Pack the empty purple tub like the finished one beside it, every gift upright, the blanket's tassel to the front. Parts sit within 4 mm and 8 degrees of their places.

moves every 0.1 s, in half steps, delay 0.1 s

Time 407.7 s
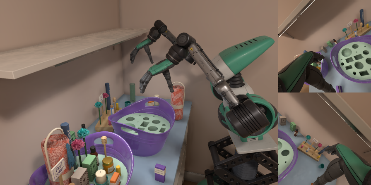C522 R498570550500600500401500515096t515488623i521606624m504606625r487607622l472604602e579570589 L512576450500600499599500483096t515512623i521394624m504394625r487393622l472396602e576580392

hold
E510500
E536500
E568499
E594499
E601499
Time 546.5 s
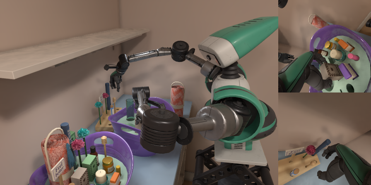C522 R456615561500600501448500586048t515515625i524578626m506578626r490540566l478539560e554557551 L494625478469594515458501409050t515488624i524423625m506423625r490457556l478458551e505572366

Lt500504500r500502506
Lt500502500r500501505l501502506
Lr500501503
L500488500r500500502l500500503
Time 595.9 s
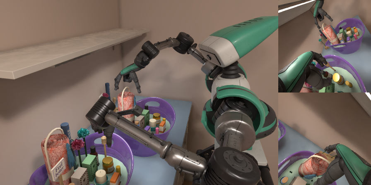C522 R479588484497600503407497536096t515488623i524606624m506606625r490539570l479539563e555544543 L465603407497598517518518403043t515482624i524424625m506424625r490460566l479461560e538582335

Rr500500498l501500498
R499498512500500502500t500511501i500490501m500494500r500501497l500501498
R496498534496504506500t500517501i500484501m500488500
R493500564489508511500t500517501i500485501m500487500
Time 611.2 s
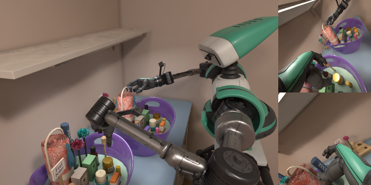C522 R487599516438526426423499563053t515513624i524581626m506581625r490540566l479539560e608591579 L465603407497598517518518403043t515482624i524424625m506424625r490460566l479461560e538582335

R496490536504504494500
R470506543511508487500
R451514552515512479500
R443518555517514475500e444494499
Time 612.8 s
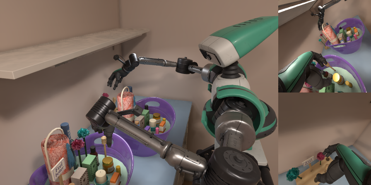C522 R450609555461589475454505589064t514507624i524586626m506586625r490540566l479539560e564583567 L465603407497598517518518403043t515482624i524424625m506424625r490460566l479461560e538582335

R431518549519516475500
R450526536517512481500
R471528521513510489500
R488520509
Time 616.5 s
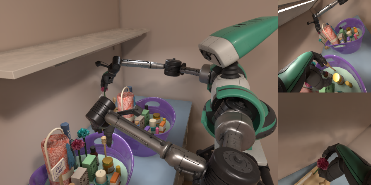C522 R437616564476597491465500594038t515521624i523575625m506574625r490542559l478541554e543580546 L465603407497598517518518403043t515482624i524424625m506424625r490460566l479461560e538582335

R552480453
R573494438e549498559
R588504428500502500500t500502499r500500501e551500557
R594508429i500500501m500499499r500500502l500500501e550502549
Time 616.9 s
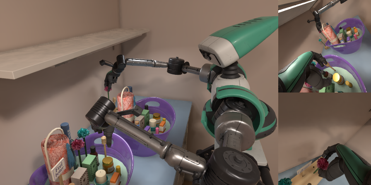C522 R446613555475597491465499594037t515521624i524574625m506574626r490541560l479540555e550579555 L465603407497598517518518403043t515482624i524424625m506424625r490460566l479461560e538582335

R596508431500504500500t500501499l500500502e544506540
R599502435t500501500r500500502e544502536
R603492445498504498500m500499500e542500532
R606476457498506498500i500500499r500499502l500499501e545492530
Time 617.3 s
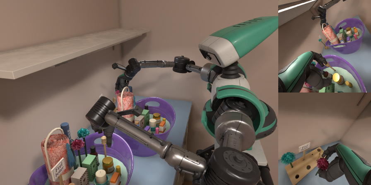C522 R465614542474596493467498594038t515521624i524574626m506574625r490541562l479540557e560580564 L465603407497598517518518403043t515482624i524424625m506424625r490460566l479461560e538582335

R603458477500506498500
R596440495500506498500l500500501
R585422512500506500500t500501500
R573410522t501502500i500499500e553450519
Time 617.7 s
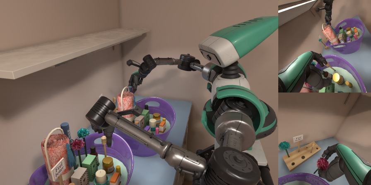C522 R486607536473596494471498596038t515521624i524574625m506574625r490540564l478539558e569578570 L465603407497598518518518403043t515482624i524424625m506424625r490460566l479461560e538582335

R561402523500504498500t501503500m500498500r500500499e554428511 Le500500500
R549396515500506498500t501504500l501500499e542418498
R531400488500506500500t500503500r500501498e521416483
R514414459500506500500t500502500e500412468
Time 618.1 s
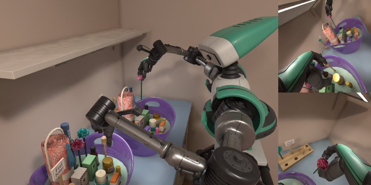C522 R499588540473596495474497597038t516521624i524574625m506574626r490540564l478540558e580566573 L465603407497598517518518403043t515482624i524424625m506424625r490460566l479461560e538582335

R496440424500504500500e475410449
R483468399500504500500t500501500r500500501e463410434
R474500389500504500500m500499499e458414422
R472518388500504500500l500500501e458422414
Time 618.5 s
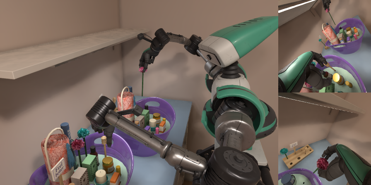C522 R499575527472596496478497597038t516521625i524574625m506574626r490541563l479540557e576548563 L465603407497598517518518403043t515482624i524424625m506424625r490460566l479461560e538582335

R473538395500504502500r500500501e460436414
R477556405500504502500i500501500m500499500e454464424
R480574425e449492443
R485584445e450512463
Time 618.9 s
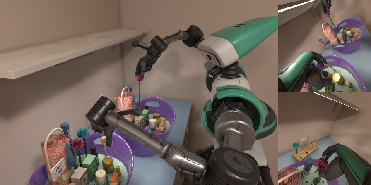C522 R494582506471596498481496598038t516520625i524574625m506574625r490541564l479540558e568535546 L465603406497598517518518403043t515482624i524424625m506424625r490460566l479461560e538582335

R492574470t500501500r500500501l500500501
R497554486
R500528498
hold
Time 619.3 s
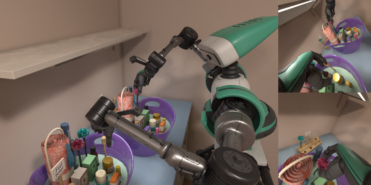C522 R491597498471596498482497598039t516520625i524575625m506574625r490541565l479540559e560538541 L465603407497598517518518403043t515482624i524424625m506424625r490460566l479461560e538582335

hold
hold
R502502498
R504506498500500498500
Ri500499500
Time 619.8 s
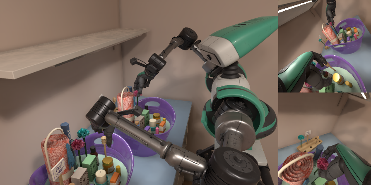C522 R491598498471596498481497598039t516520625i524575625m506574625r490541565l479540559e559538541 L465603407497598517518518403043t515482624i524424625m506424625r490460566l479461560e538582335

R502502500
hold
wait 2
R502498502
R502502502502500500500
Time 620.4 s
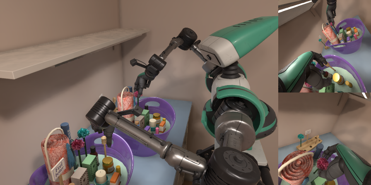C522 R492599498472596498481497598039t516520625i524575625m506574625r490541565l479540559e559538541 L465603407497598517518518403043t515482624i524424625m506424625r490460566l479461560e538582335

R500508502
R500514500
R500516500
R500510500
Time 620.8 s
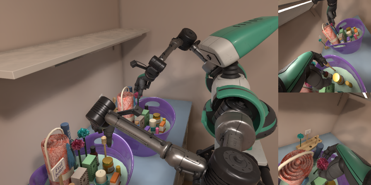C522 R492601498472596499481496598039t516520625i524575625m506574625r490541565l479540559e558539541 L465603407497598517518518403043t515482624i524424625m506424625r490460566l479461560e538582335

hold
R500500500
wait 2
R500516500
R500532500
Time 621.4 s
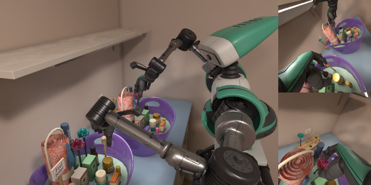C522 R492602498472596499481496598039t516520625i524575625m506574625r490541565l479540559e558539541 L465603407497598517518518403043t515482624i524424625m506424625r490460566l479461560e538582335

R500536500
R500528502e496504500
R502516500
hold
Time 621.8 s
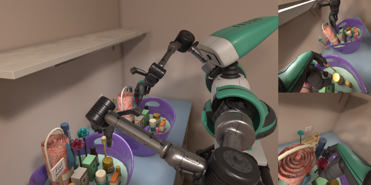C522 R492609498472596499481496598039t516520625i524575625m506574625r490541565l479540559e556541541 L465603407497598517518518403043t515482624i524424625m506424625r490460566l479461560e538582335

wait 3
Rt500501500m500499500
Rt499500500m500499500
Rt500499500i500501500m500501500
Rt500498500i500502500m500502500
Rt500497500i500503500m500503500
Rt500497500i500504500m500503500
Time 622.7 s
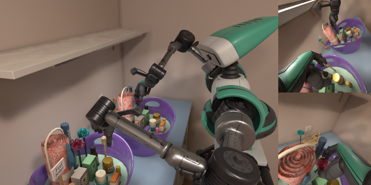C522 R492609498472596499481496598042t515518625i524576625m506576626r490541565l479540559e556541541 L465603407497598517518518403043t515482624i524424625m506424625r490460566l479461560e538582335

Rt500492500i500508500m500508500
Ri500506500r500500501
Rl500500501
hold
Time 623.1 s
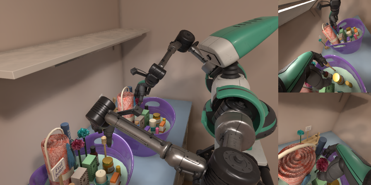C522 R492609498472596499481496598056t515511625i524583625m507583626r490541565l479540559e556541541 L465603407497598517518518403043t515482624i524424625m506424625r490460566l479461560e538582335

hold
hold
hold
hold
R500488500
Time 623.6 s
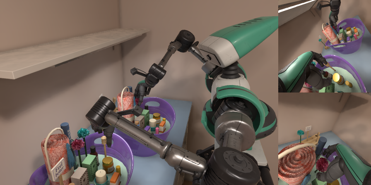C522 R492609498472596499481496598058t515510625i524583625m507584626r490541566l478540560e556541541 L465603407497598517518518403043t515482624i524424625m506424625r490460566l479461560e538582335

R500466500
R500452504t500504499i500494500m500494499
R502454508t500510499i500490500m500489499
R501468524t500502500i500498500m500498500
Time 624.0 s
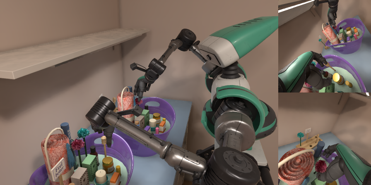C522 R492602499472596499481496598054t515512625i524581625m507581625r490541566l478540560e558540541 L465603407497598517518518403043t515482624i524424625m506424625r490460566l479461560e538582335

R502480548t500507500i500497500m500497500r500500498l500500498
R498494578t500502500i500497500m500497500r500499500l500499500e540506550
R493504602500498500500t500504500e547514560
R482512611500492496500t500501500i500499500m500499500e545524560
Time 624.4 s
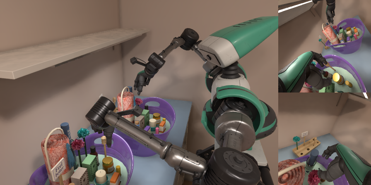C522 R491599510472596498481496598041t515519624i524575625m507575625r491540565l478539559e563540548 L465603406497598518518518403043t515482624i524424625m506424625r490460566l479461560e538582335

R468518613503482490500t500507499i500497499m500498499r500500499l501500499e537532554
R451522606505476486500t500501500i500499500m500499500r499500500l501500500e522534541
R435524597507472486500t500505499i500497500m500497500r500501499l500501499e505532526
R424528586507470484500t500498501i500500501m500500501r500500501l500500501e485530511
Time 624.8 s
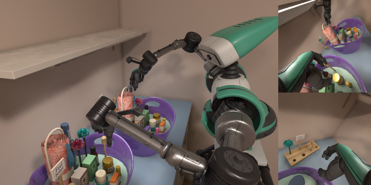C522 R484603532480598497468497595035t515522624i524572625m506573625r490540565l479539559e571545559 L465603407497598517518518403043t515482624i524424625m506424625r490460566l479461560e538582335

R416534580507466484500e470530500
R412538576507466484500i500501500
R412542572507468484500t500499500
R418548568507472486500
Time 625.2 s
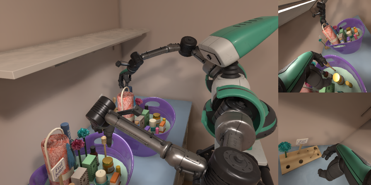C522 R468610548492600497447498585037t515521625i524572626m507573625r490540566l479539560e566552560 L465603407497598517518518403043t515482624i524424625m506424625r490460566l479461560e538582335

R423552562506476490500
R437548551504482494500
R456538536e465528480
R475524519
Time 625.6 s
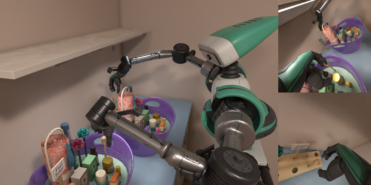C522 R454620561501600500435500576037t515520625i524573625m507573625r490540566l479539560e556561556 L465603407497598517518518403043t515482624i524424625m506424625r490460566l479461560e538582335

R488510505
hold
hold
hold
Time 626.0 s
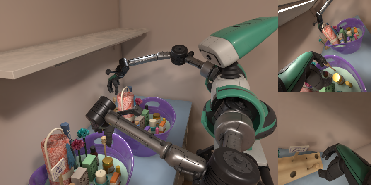C522 R452622562500600500435500576037t515520625i524573625m507573625r490540566l479539560e553563554 L465603407497598517518518403043t515482624i524424625m506424625r490460566l479461560e538582335

R500514500
R500530500
R500548500
R500552498t500504500i500497500m500497500
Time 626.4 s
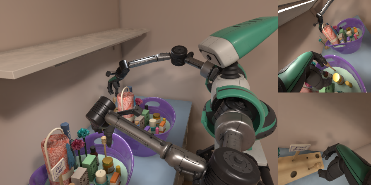C522 R452626562500600500435500576037t515520625i524573625m507573625r490540566l479539560e553564554 L465603407497598517518518403043t515482624i524424625m506424625r490460566l479461560e538582335

R500546498t500506500i500495500m500495500
R500532498m500495500
R500516500t500505500i500495500m500495500
Rt500505500i500495500m500495500
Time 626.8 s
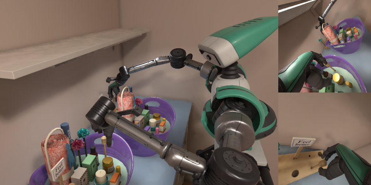C522 R452634562500600500435500576027t515526625i524568625m506568625r490540566l479539560e552568555 L465603407497598517518518403043t515482624i524424625m506424625r490460566l479461560e538582335

Rt500505500i500495500m500495500
Rt500505500i500495500m500495500
Rt500504500i500495500m500495500
Rt499505500i500495500m500494500
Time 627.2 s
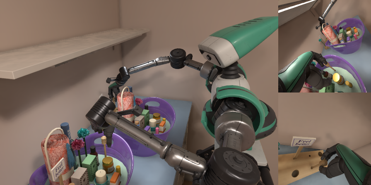C522 R452635562500600500435500576016t516531625i524562625m506563626r490540566l479539560e552568555 L465603407497598517518518403043t515482624i524424625m506424625r490460566l479461560e538582335

Rt499500500i500495500m500500499
R502498500t500505498i500499499m500498498l500500499
R502488500t501510497i499498499m500496498r500501498l500501498
R500474500t502515495i499497498m499494498r500500497l501500497
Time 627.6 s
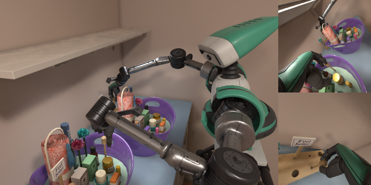C522 R452634562500600500435500576014t515531625i524560626m507561625r490540566l479539560e552568555 L465603407497598517518518403043t515482624i524424625m506424625r490460566l479461560e538582335

R500460498t502513496i499495498l501501497e502478496
R500454498i499494498r500500497
R500458498t501511497m500494498r500500497l501500497
R500472500500500498500t501510497l500500498
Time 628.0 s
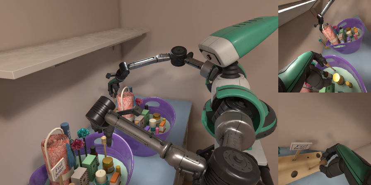C522 R452627562499600500435499576012t516534624i524560625m506561625r491540562l479540556e553565554 L465603407497598517518518403043t515482624i524424625m506424625r490460566l479461560e538582335

R500486502r500500497l500500498
Rl500500498
Rr499500497l500501498
hold
hold
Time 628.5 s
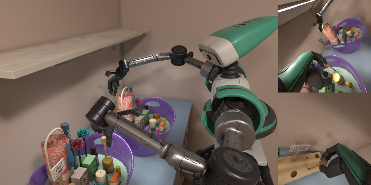C522 R452624562500600500435500576012t516533624i524560625m506561625r490540558l479540553e553564554 L465603407497598517518518403043t515482624i524424625m506424625r490460566l479461560e538582335

R508478496r500501499l500501499
R518456493
R541434484
R563430473502498502500r500501499l500501499e555450527
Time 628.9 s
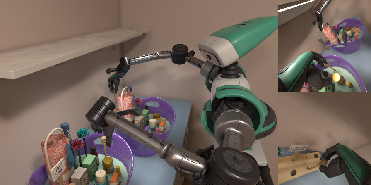C522 R454619561500600500435500576012t516533624i524560625m506561625r490541557l478541552e554562555 L465603407497598517518518403043t515482624i524424625m506424625r490460566l479461560e538582335

R580428468
R588432464
R590438464r500502499
R592442463502500500500e569472524
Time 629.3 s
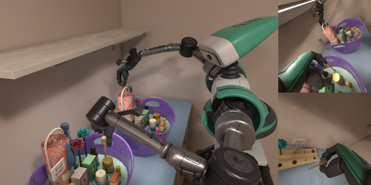C522 R470605554498600502434498575012t516533624i524560625m506561625r490541556l478542551e567553561 L465603407497598518518518403043t515482624i524424625m506424625r490460566l479461560e538582335

R592444461e567474519
R592446457e563478515
R589444448
R583444442502500500500
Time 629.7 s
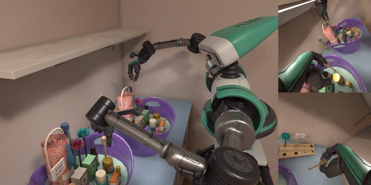C522 R488594546497600503434496575012t516533624i524560625m506561625r490543556l478542551e581548566 L465603407497598518518518403043t515482624i524424625m506424625r490460566l479461560e538582335

R571440434
R562438427e519464481
R556440419502500498500
R554450413
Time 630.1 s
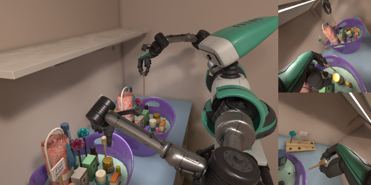C522 R503582533497600504435495575012t516533624i524560625m506561625r490543556l478542551e588544565 L465603407497598517518518403043t515482624i524424625m506424625r490460566l479461560e538582335

R548482414
R542518422500500500500
R531562439e483488485
R522590457500500500500e476498491
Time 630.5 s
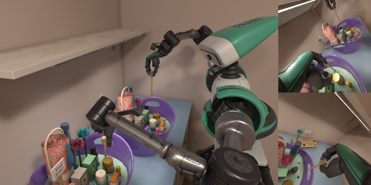C522 R512581517496600506435493575012t516533624i524560625m506561625r490543556l478542551e588537560 L465603406497598517518518403043t515482624i524424625m506424625r490460566l479461560e538582335

R513602475e472508497
R507598486e470516500
R502578494e476514501
R502554498500500500500
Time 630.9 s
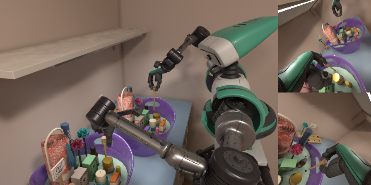C522 R514600512496600506435493575012t516533624i524560625m506561625r490543556l478542551e582538559 L465603407497598517518518403043t515482624i524424625m506424625r490460566l479461560e538582335

R500528500
hold
hold
hold
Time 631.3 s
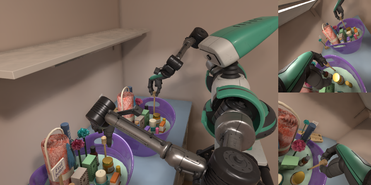C522 R514606512496600506435493576012t516533624i524560625m506561625r490543556l478542551e580540559 L465603407497598517518518403043t515482624i524424625m506424625r490460566l479461560e538582335

hold
R500502500
R498506500500500498500
R498512500
R498514500
R500516500t500510498i498493498
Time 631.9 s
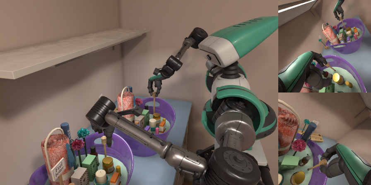C522 R514607512497600506435494576012t516533624i524560625m506561625r490543556l478542551e579540559 L465603407497598517518518403043t515482624i524424625m506424625r490460566l479461560e538582335

R502516502
R502510502
R500504500
hold
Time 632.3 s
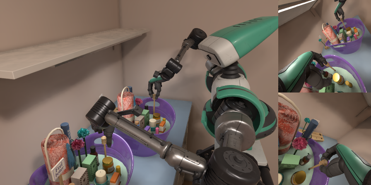C522 R514610512497600506435494576012t515533625i523560625m506561626r490543556l478542551e578541559 L465603407497598517518518403043t515482624i524424625m506424625r490460566l479461560e538582335

hold
hold
R500516500
R500532502
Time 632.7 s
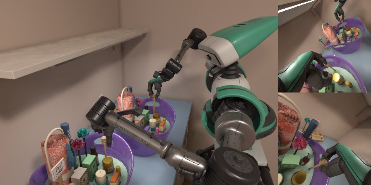C522 R514610512497600506435494576012t515533625i523560625m506561626r490543556l478542551e578541559 L465603407497598517518518403043t515482624i524424625m506424625r490460566l479461560e538582335

R502536502
R502528500
R500516500
R500506500
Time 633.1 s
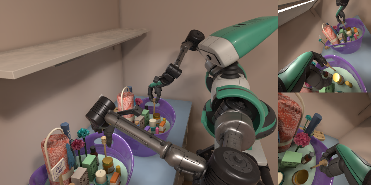C522 R514617512497600506435494576012t515533625i523560625m506561626r490543556l478542551e575543559 L465603407497598517518518403043t515482624i524424625m506424625r490460566l479461560e538582335

hold
hold
Rt500505499i500497499m500497499
Rt500501500i500499500m500499500
Rt500499500i500501500m500501500
